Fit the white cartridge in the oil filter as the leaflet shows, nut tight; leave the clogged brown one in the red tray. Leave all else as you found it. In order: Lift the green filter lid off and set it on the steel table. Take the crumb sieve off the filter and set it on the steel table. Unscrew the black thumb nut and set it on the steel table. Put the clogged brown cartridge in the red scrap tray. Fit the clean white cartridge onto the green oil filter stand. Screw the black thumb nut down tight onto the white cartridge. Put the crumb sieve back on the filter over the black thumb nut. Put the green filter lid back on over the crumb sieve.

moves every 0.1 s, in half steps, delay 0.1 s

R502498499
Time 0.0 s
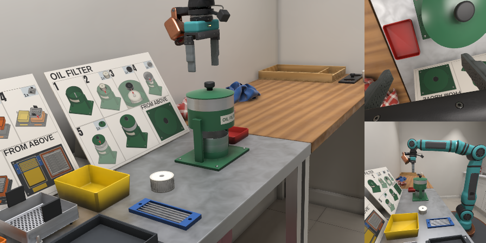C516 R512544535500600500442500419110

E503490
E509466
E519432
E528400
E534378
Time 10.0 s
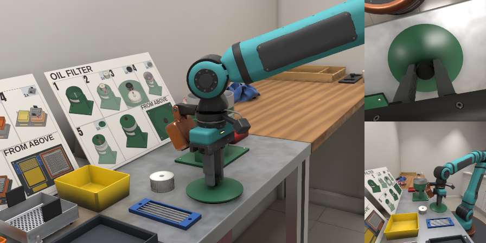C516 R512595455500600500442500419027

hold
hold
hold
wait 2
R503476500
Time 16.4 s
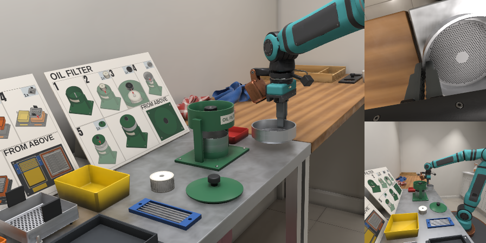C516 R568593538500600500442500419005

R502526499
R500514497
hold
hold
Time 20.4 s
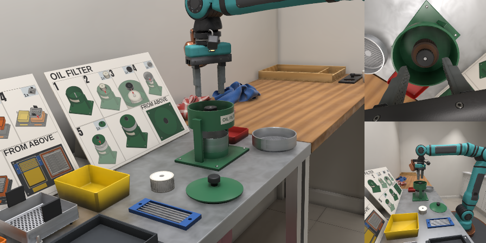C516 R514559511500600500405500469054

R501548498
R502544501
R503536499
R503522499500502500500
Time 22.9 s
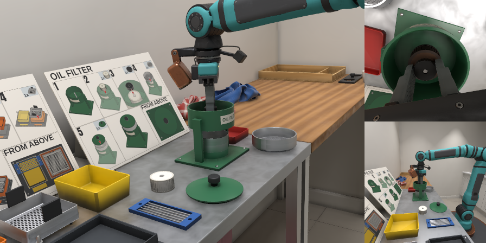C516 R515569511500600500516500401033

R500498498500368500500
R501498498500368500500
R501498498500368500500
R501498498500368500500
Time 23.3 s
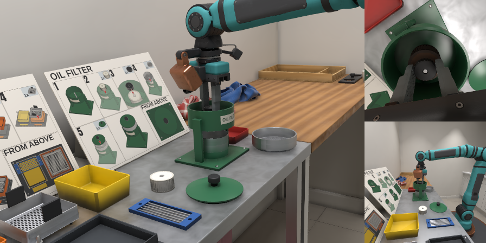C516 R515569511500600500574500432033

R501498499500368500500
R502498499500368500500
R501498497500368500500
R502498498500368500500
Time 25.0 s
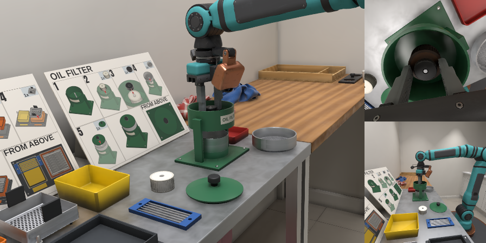C516 R514569511500600500583500555043

R501498498500610500500
R503498499500634500500
R503498499500642500500
R502498498500642500500
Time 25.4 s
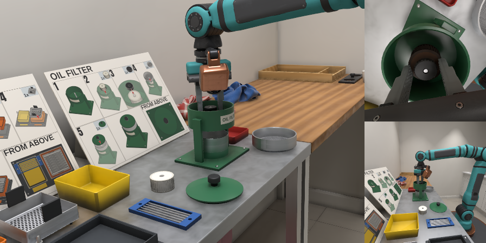C516 R514569511500600500599500490043

R502496498500642500500
R502496499501642502500
R502498499501644502500
R502498499501644502500
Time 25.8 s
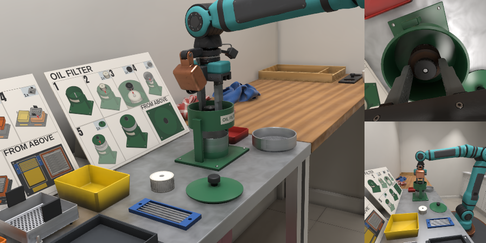C516 R514569511500600500551500414043

R501498498500644500500
R501498498500642500500
R502498499500642500500
R502498498500642500500
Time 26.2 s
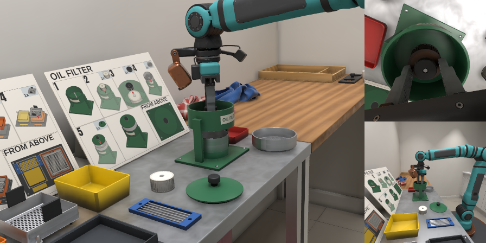C516 R514569511500600500482500402043

R502498498502644500500
R502498499502644499500
R502498499502644499500
R501498499501642501500
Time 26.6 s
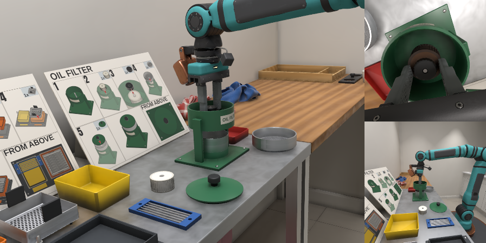C516 R515569511500600500415500447043

R501498498502642501500
R501498498500642500500
R502498498500644500500
R502498500500644500500
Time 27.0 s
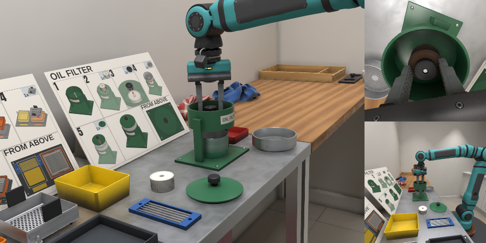C516 R514569511500600500404500526043

R501498498500644500500
R501498497500642500500
R502498499500642500500
R501498498500642500500
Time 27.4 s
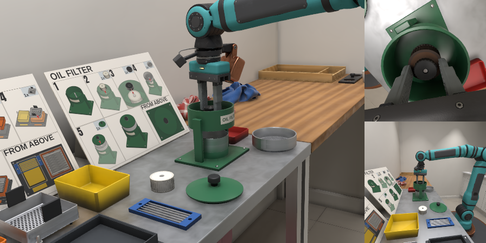C516 R515569511500600500454500589043

R500498500500644500500
R501498498500644500500
R500498500500618500500
R502498500500574500500
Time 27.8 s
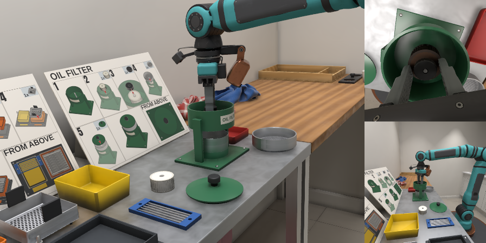C516 R514569511500600500533500595043

hold
hold
R501496497500502500460
R501496497500500500460
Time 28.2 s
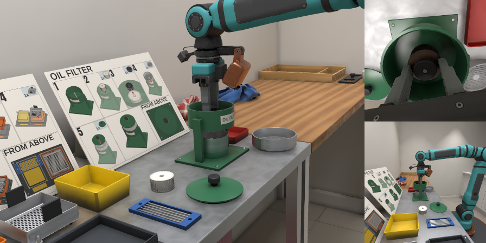C516 R514569511500600500546500589033

R502498499500500500467
hold
R502498499500474500500
R502496499500430500500
R502496499500390500500
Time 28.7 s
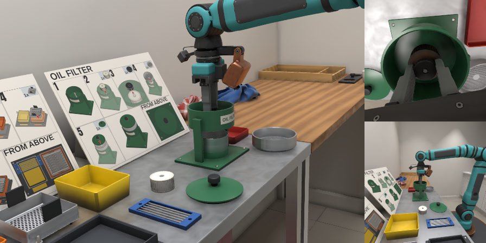C516 R514569511500600500540500592033

R502496499500368500500
R502496498500360500500
R502496498500358500500
R502496499500356500500
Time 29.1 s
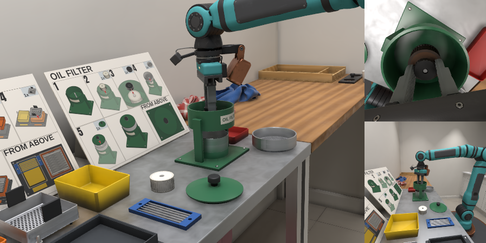C516 R514569511500600500467500594033

R503496499500356500500
R501496498500356500500
R502496499500356500500
R502496499500358500500
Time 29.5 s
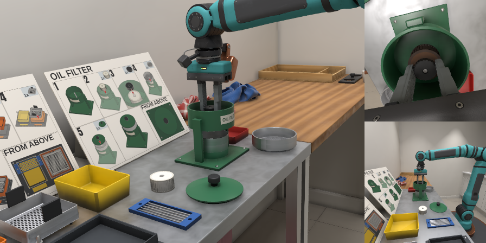C516 R514569511500600500408500539033

R502496499500358500500
R502496498500358500500
R502496498500356500500
R503496499500356500500
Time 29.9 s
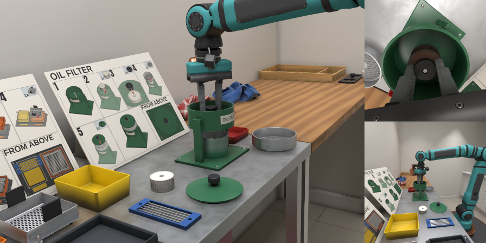C516 R514569511500600500409500459033

R501496498500356500500
R501496499500356500500
R502496499500356500500
R502496499500358500500
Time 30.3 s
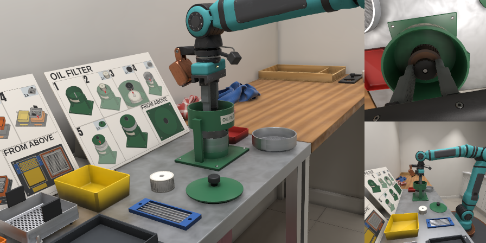C516 R514569511500600500479500402033

R502496500500358500500
R502496498500358500500
R502496498500356500500
R501496498500356500500
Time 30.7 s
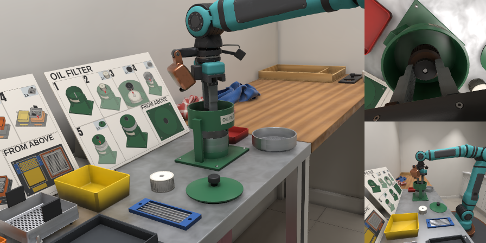C516 R514569511500600500548500412033

R501496498500356500500
R501496499500356500500
R502496499500358500500
R501496497500358500500
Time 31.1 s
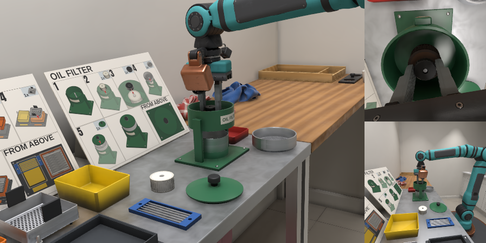C516 R514569511500600500599500487033

R502496498500358500500
R502498498500380500500
R502498499500424500500
hold
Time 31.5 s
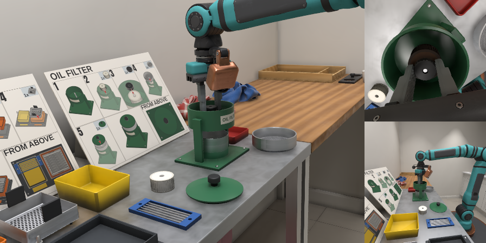C516 R514569511500600500587500550033

hold
hold
hold
R501498498500500500511
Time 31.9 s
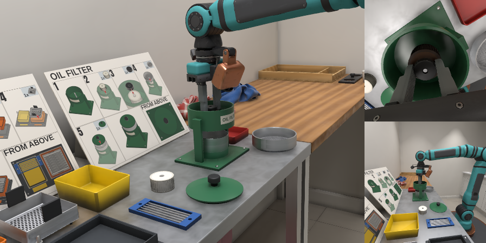C516 R514569511500600500582500557033

hold
hold
hold
R501498498500508500500
R501498498500546500500
